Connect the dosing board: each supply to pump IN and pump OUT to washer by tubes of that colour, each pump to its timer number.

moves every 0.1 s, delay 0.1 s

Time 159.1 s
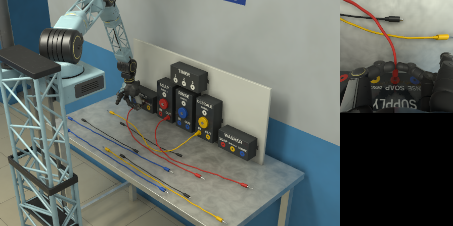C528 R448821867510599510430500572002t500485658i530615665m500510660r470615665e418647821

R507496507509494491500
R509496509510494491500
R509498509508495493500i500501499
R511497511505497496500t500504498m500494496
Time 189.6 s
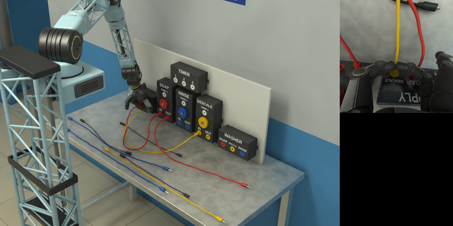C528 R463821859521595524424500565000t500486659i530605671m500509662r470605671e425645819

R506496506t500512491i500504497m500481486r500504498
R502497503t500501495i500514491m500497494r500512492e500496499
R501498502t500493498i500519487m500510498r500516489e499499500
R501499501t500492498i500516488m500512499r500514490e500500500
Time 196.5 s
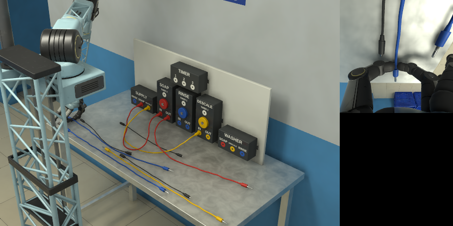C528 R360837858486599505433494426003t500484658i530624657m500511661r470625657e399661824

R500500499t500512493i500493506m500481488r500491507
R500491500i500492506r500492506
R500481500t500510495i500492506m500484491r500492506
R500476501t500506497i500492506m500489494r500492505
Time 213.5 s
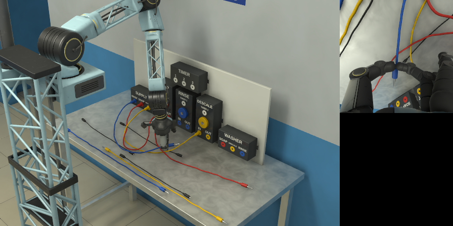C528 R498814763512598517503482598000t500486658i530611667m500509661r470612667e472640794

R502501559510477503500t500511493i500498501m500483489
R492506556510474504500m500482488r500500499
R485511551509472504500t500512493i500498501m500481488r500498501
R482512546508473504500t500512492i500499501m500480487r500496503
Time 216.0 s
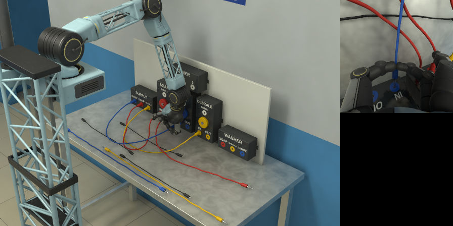C528 R499825815481591537443460571000t500487659i530599674m500509661r470598674e473654796

R504495499501499499500i500498501m500466472r500499501
R505492496501498498500
R507489495501497497500t500523483i500497501m500465471r500498501
R508488494501497496500
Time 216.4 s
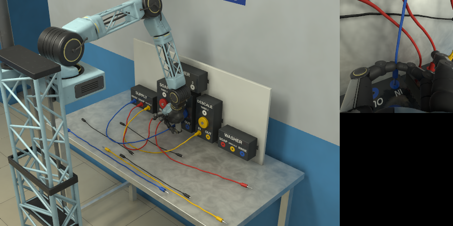C528 R501823813482591537440460569000t500487659i530597675m500509662r470597675e473652796

R507490496
Rt500523482m500464469r500498501
hold
hold
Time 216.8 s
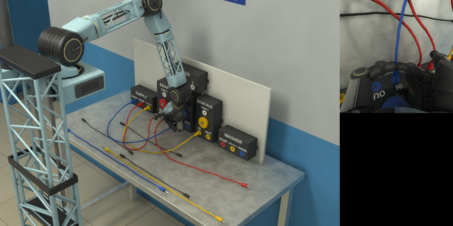C528 R502821812484591537438461568000t500488659i530595676m500509662r470595676e473650796

R504498502503498497500
R506498504504495494500
R508497506506492491500
R509496509507491490500
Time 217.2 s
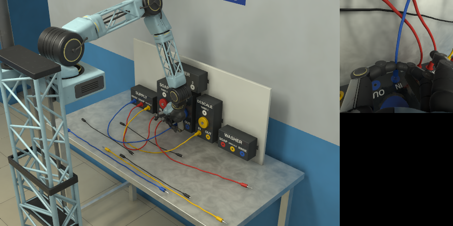C528 R504821813487591540431463562000t500487659i530595676m500509662r470595676e473650795

R508497507507491491500
R510497509506493492500
R511497511504496494500
R513496513503498497500
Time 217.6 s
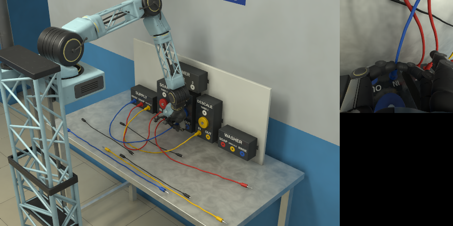C528 R505821815491589545422466553000t500487660i530595676m500508662r470594676e473651796

R512497511
R512497510
R512497511502500498500
hold
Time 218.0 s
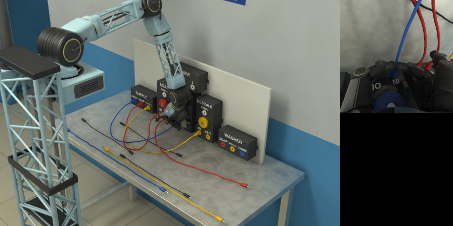C528 R506821815491589545422466552000t500487660i530595676m500509662r470594676e473652796

hold
R513497512
R514497513
R515497514
hold
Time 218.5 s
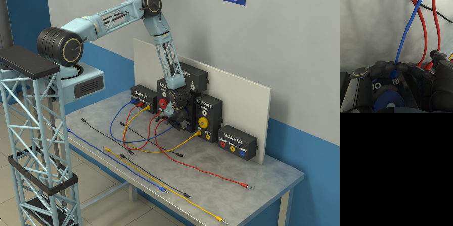C528 R506821815491589545422466552000t500487660i530595676m500509661r470594676e473652796

hold
R508497507t500522483i500502499m500467474r500503499
R503497502t500510490i500514493m500483486r500514493
R502499501t500497496i500522487m500504496r500521487
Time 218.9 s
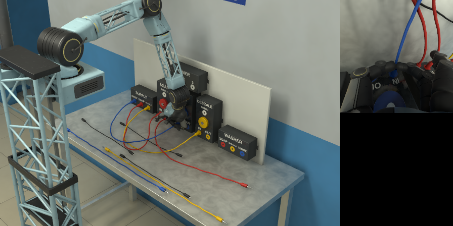C528 R506821815492589546422466552000t500487660i530599674m500509661r470599674e473651796

R502500501t500491499i500519488m500511499r500523485
R501500500t500490500i500516489m500513501r500517487
R500500499t500491500i500511491r500510492
R499495495t500496499m500503500
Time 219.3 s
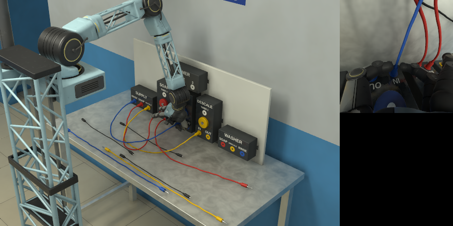C528 R506821815492588546421466552017t500479659i530620661m500519660r470622660e473652796

R497489489t500500499r500505496
R495485483t500501500i500501499m500499500
R493486480r500502498
R492489481
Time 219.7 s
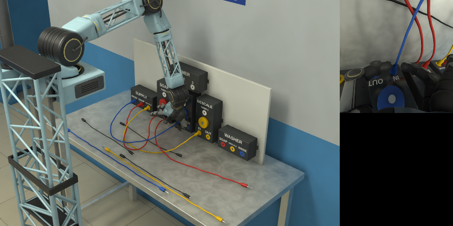C528 R505816810493588546421466551020t500477658i530625657m500520660r470625657e473648795

R494491485
R496495491
hold
hold
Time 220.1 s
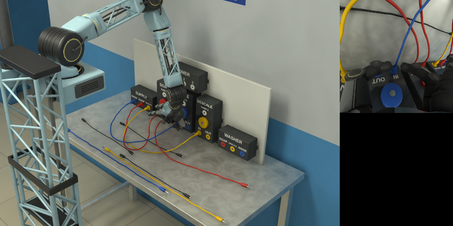C528 R502813805492588546421466551019t500477658i530625657m500520660r470625657e474644794

hold
R500499500500505500500
R500497499500512500500e495494503
R499495500500518500500
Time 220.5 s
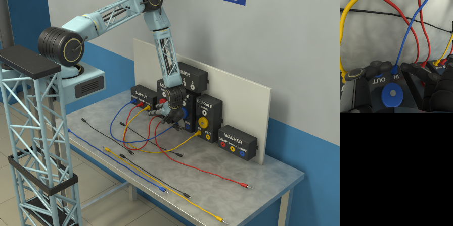C528 R503813805495588547424466555019t500477658i530625657m500520660r470625657e474644794

R500494498499522500500
R508495483498523501500
R519497466498520501500
R529498453497517501500
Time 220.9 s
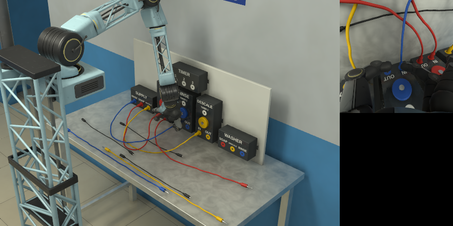C528 R505811800508589544445467577019t500477658i530625657m500520660r470625657e472640794

R532499447496514501500
R532500445496513502500e525500476
R533500444496513502500
R534500444495514502500
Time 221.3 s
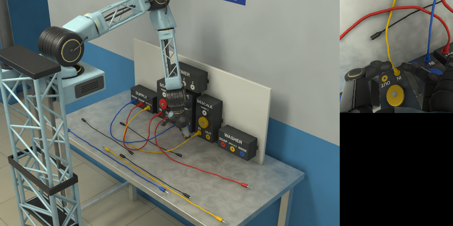C528 R519811778515592537463470588019t500477658i530625657m500520660r470625657e482639785

R534500444495514501500
R533499445495513501500
R532499445496513502500
R533500445496514502500
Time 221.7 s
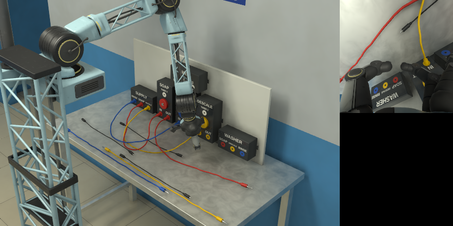C528 R533811755519594528482475595019t500477658i530625657m500520660r470625657e493639772

R534500445495514502500e521500466
R535500446495515502500e519501467
R536500449496516502500
R537501453496517502500
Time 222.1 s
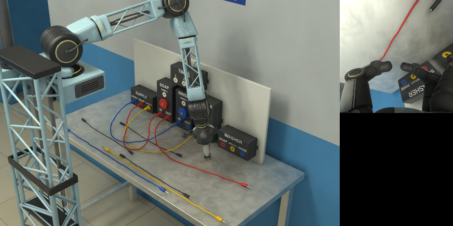C528 R550811729521596517507482598019t500477658i530625657m500520660r470625657e505639752

R538501459496518503500
R534501469497517503500
R530500477497515502500e511501468
R525501483498513502500e506506485
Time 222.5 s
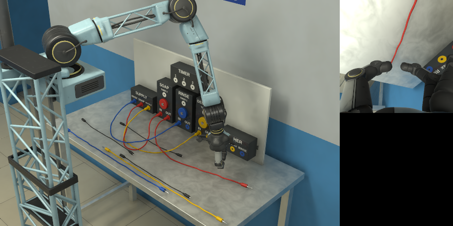C528 R563812715520598508529486595019t500477658i530625657m500520660r470625657e511639739

R524501484498513502500e500516510
R524502484498513503500e495529531
R528505485498515503500e491540540
R532507485498516502500e492550535
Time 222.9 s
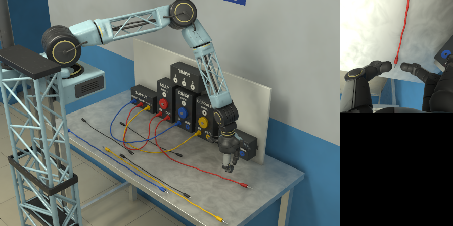C528 R575813707516599501550491586019t500477658i530625657m500520660r470625657e510650745

R529512490498513502500e495546520
R521518500499507501500
R511518506
R505509505
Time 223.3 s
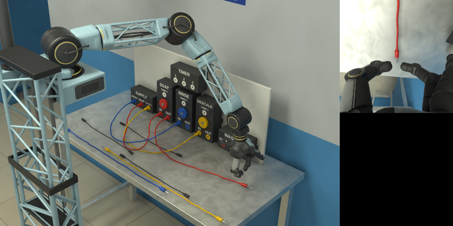C528 R584819706513599498560494580019t500477658i530625657m500520660r470625657e509666750

hold
hold
hold
hold
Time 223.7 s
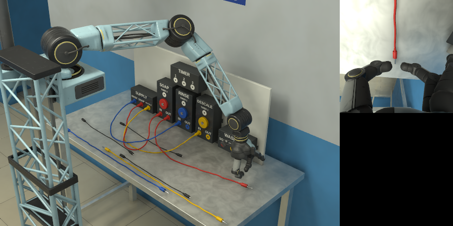C528 R585820706514599498560493580019t500477658i530625657m500520660r470625657e509667750

R491507501496498501500
R484516501493496503500
R487526501
R496529501498499501500
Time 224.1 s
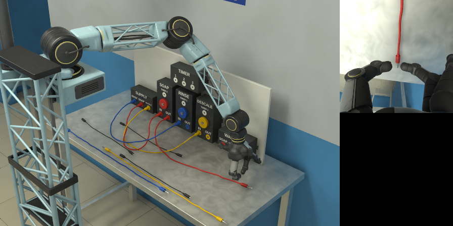C528 R581826707512599492557500582019t500477658i530625657m500520660r470625657e507673754

R502525502
R506517506
R505514506
R501515502
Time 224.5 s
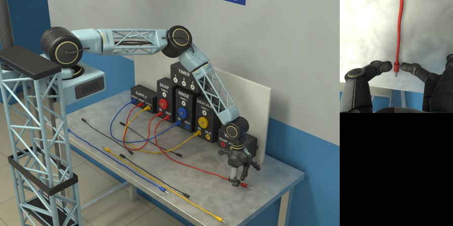C528 R582835708511599492557500582019t500477658i530625657m500520660r470625657e506682754

R500510499
hold
Ri500499501
Rt500501500i500500501m500498500
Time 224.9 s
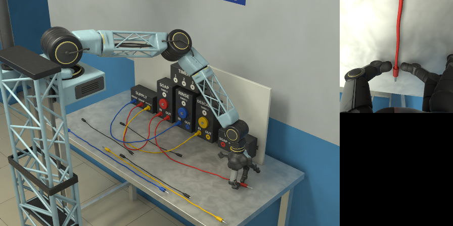C528 R582837708511599492557500582019t500478658i530625656m500520660r470625657e506684753

Rt500505500m500495500
R500500500
Rm500495500
Rt500504500m500495500
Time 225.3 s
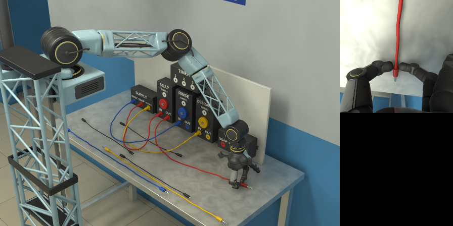C528 R582837708512599492557500582010t500482658i530624657m500515660r470625657e506684753

Rm500495500
Rt500504500m500495500
Rt500501500m500499500
Rt500504497i500499501m500493496r500497502
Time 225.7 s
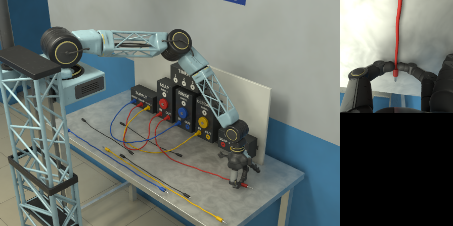C528 R582837708512599492557500582004t500484658i530624658m500512661r470625657e506684753

Rt500508495i500496504m500486492r500493506
R500499500t500512493i500492507m500481488r500493506
R500490500i500490508r500492506
R500482500499500500500m500482489r500492506
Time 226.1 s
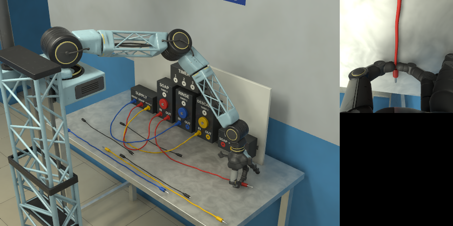C528 R582836708512599492557500582001t500486657i530619662m500510659r470617663e506682753

R500477500i500492506r500492506
R500478500i500492505r500492505e500479504
R500487499i500492505r500492505e501486500
Ri500492505r500492505e500496500
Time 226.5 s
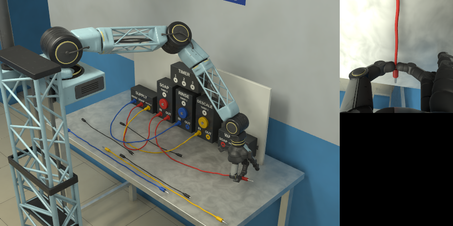C528 R582828708512599492557500582000t500486657i530609669m500510660r470608670e506676755

Ri500492505r500492505
hold
R499499500
hold
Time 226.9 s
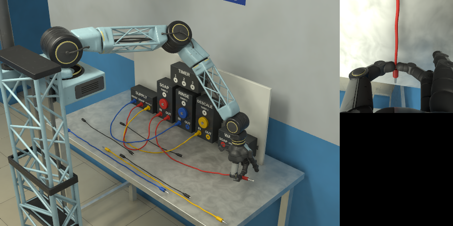C528 R582828708512599491557500582000t500486657i530600674m500510660r470599675e506675755

R500499500500499500500t500514492m500478486
R500496500500495500500t500520487i500501499m500469477r500501499
R500491500500490500500t500521486i500500499m500468475r500500499
R500485500500484500500r500499500
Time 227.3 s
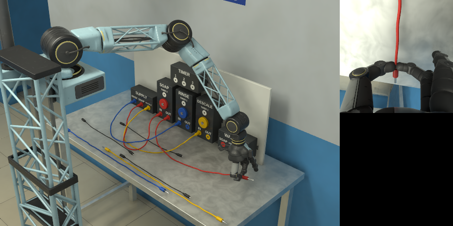C528 R582826708512599492551500586000t500487657i530600674m500509660r470599675e507673754

R498479501500479500500i500497501r500497501
R490472506501477501500t500518487i500496502m500471478
R481467514501477502500t500516489i500498501m500473481r500499500
R474475524500475502500t500515491i500501499m500476484r500502499
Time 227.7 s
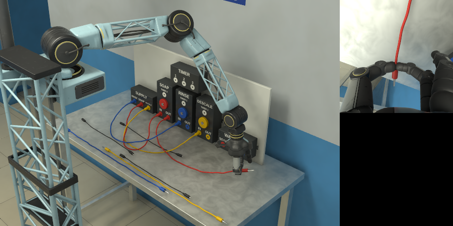C528 R578815710514599497521500598000t500487657i530597675m500508659r470596675e508657752

R468488532500473502500i500503498m500476483r500504498e494469506
R467500536500472503500t500513492i500504498m500478486r500505498e494478506
R468505536499471503500t500515491i500504498m500477485r500504498e495482504
R468508537499471502500t500515490i500504498m500477484r500503498e496488504
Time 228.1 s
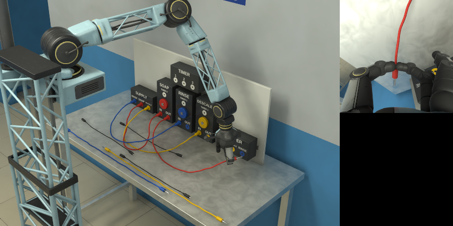C528 R566813723512599501486501599000t500487658i530600673m500508661r470601673e506647754

R469507536500471502500t500516490m500476483r500502499e496489504
R470507535500472502500t500516489m500475482e496491504
R472506533500474501500t500517489e497493503
R478506530500478501500m500474481r500499500
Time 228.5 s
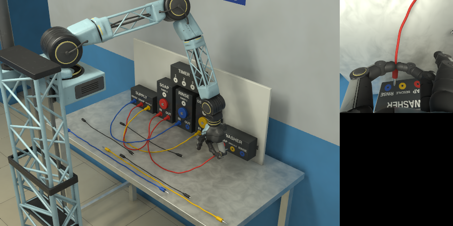C528 R552816740508600504442501582000t500487659i530603672m500509661r470603672e504642756

R487506527500483502500t500517488i500499501
R501506522500490501500t500518488m500473480r500499501
R510505518i500498501m500472479r500499501
R509503510t500519487i500498501
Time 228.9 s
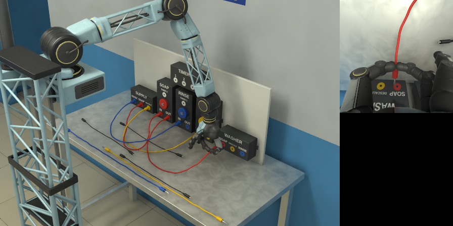C528 R550818749507600505430501571000t500487659i530603673m500509661r470603672e501643761

R504501505501500500500i500498501m500471478r500498501
Rm500470477r500498501
Rt500520486i500498501r500498501
Rm500469476r500498501
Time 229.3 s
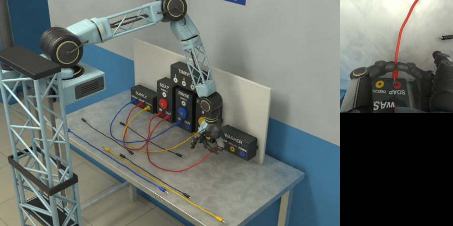C528 R552819750506600506430500571000t500487659i530600674m500509661r470600674e501646763

Ri500498501r500498501
Rt500521485i500498501m500468475r500498501
Ri500498501m500468474r500498501
Rt500522484i500498501m500467473r500498501
R501504505i500498501r500498501
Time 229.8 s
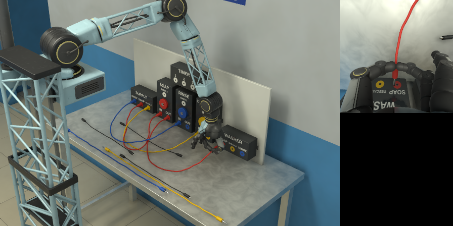C528 R552819750506600506430500571000t500487659i530598675m500509661r470598675e501646763

R502508509i500498501m500466472r500498501
R503510511499500500500i500498501r500498501
R503508511i500498501
R504507510
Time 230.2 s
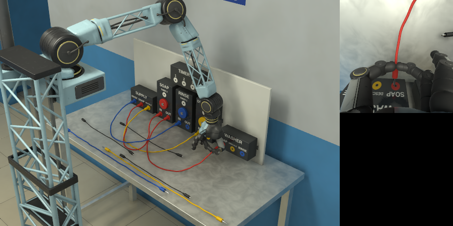C528 R553822754506600506430501571000t500487659i530596676m500509661r470596676e500649765

R505506507r500499500
R506505505
R506504505r500499500
R504503504
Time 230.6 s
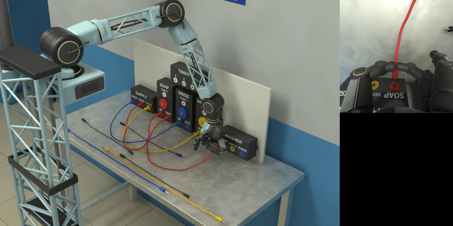C528 R555825757506600505430501571000t500487659i530595676m500509661r470595676e498654769

R503500504
R502495502501499499500i500499500
R501491500502499498500
R501488500503499498500
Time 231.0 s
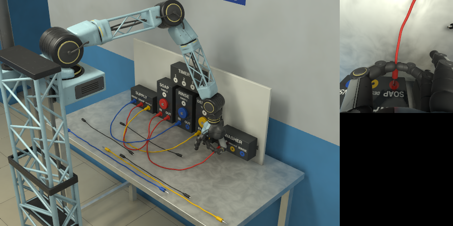C528 R556823758508599507429501571000t500487659i530594676m500509661r470594676e499652768

R501488500503498498500e508482483
R501492500t500523483e506487487
Rm500465471
hold
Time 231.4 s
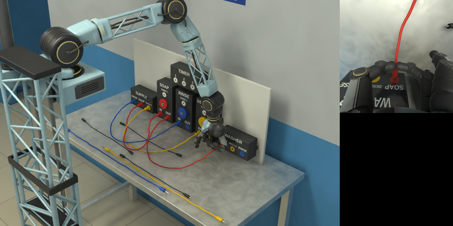C528 R556821758509599509428500569000t500487659i530594676m500509661r470594676e500648764

hold
R503498502504499496500
R505498505506497494500e520487459
R507496505507496493500e520489457
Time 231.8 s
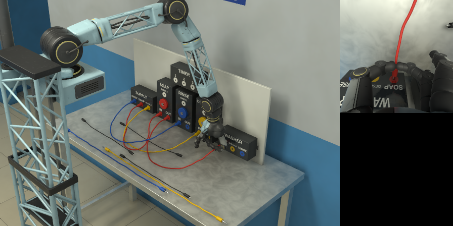C528 R557821758512598513427500568000t500487660i530594676m500509662r470594676e504646756

R507497507508496494500e516492462
R507497509508496494500e511497474
R507497507507497494500e505501489
R509496509506497495500
